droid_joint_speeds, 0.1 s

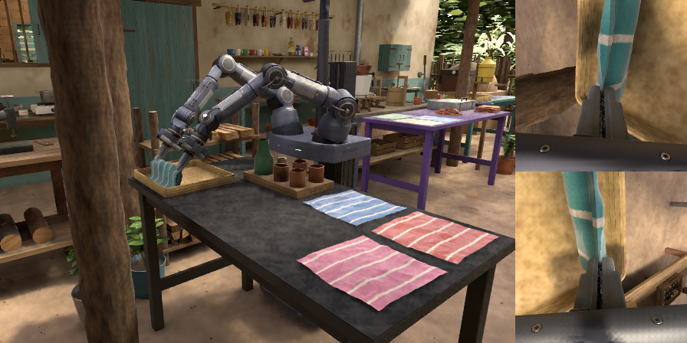R joints 3 58 -7 74 -50 9 -54, 723 -250 91, 64 0 -77, 77 0 64, 2. L joints -28 77 -13 56 -50 26 -27, 724 -46 92, 64 -1 -77, -77 1 -64, 2. Torso joints 540. Base. Camera 1364 1264 480, -59 -76 -27, -79 62 -1

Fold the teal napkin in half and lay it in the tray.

[-0.20, 0.01, -0.37, 0.23, 0.00, -0.31, 0.23, 1.00, -0.14, -0.01, -0.21, 0.27, -0.08, -0.21, 0.30, 1.00, 0.000, 0.000, 0.000, 0.00]
